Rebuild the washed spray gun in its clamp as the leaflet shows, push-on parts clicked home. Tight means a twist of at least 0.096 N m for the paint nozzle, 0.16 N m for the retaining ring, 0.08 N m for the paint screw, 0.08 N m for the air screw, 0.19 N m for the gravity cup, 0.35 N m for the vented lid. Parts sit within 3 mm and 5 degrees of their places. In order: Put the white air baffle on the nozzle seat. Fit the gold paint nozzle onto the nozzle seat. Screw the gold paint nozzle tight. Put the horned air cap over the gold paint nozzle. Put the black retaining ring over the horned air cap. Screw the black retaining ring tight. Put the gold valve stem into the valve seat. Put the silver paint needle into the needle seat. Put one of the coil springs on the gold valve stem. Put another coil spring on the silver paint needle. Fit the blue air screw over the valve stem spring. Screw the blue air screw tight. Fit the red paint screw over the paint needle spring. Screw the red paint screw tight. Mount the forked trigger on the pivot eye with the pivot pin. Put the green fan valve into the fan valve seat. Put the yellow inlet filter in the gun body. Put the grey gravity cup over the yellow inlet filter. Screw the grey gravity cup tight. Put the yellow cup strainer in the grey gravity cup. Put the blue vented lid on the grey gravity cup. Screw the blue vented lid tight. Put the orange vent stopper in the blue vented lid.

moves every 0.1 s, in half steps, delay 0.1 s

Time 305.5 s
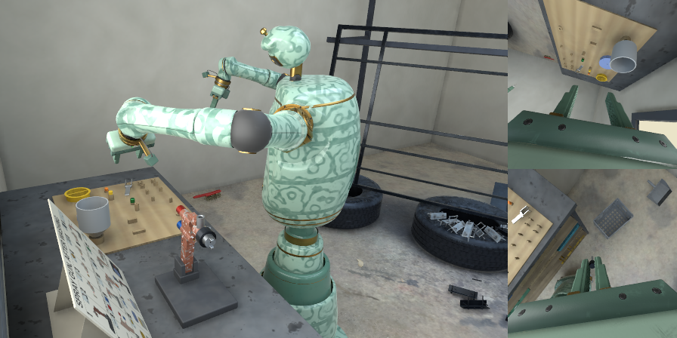C522 R458612689466594504513500599010e541580715 L417600515469571563415509449052e499559447

B503495481
B506491465
B508487450
B510485440
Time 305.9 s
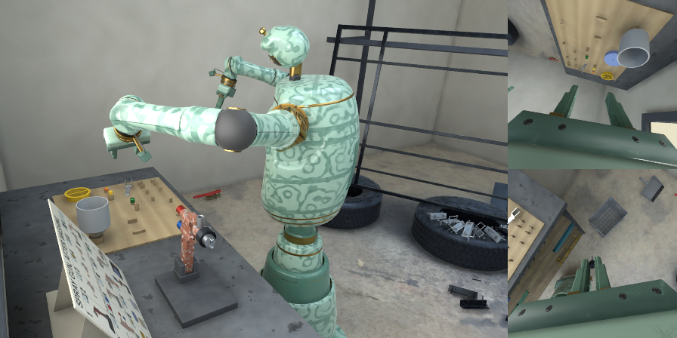C522 R467612698467594508521500598010e553580719 L411600528474570566411509456052e484559457

B511484436
B510484436
B509485441
B508487450
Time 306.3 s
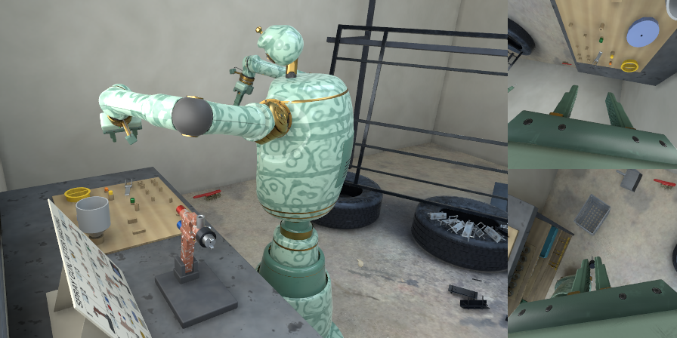C522 R488612720469594513539500592010e578580724 L401600564487571570404509474052e460559480

B506491465
B503496483
hold
hold
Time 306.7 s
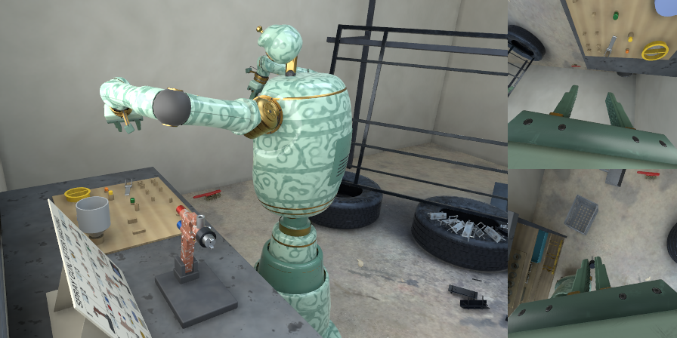C522 R500612729470594516547500588010e586580725 L400600581493571570402509482052e453559489

hold
hold
hold
Le503490501
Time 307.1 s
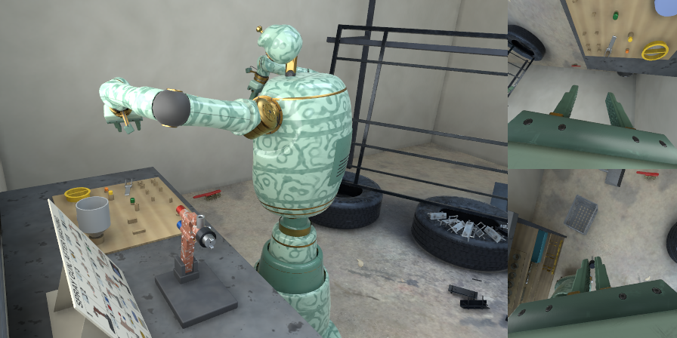C522 R500612729470594516547500588010e586580725 L400600581493571570402509482052e453559489

Le501480506
L507494501499498503500
L523472501496488509500e526486481
L538458495494482514500e540490469
